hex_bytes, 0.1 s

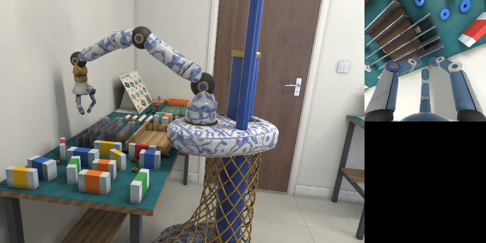R -469 366 1352, 3 100 9, -92 6 -38, 21, tips 0 -19 147, 16 9 146, -16 9 146. Base. Camera 1342, 1 28 96, 100 -5 0

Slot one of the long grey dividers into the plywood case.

6BF7E48EC7EE832983D99800800800800800800800800800800800800
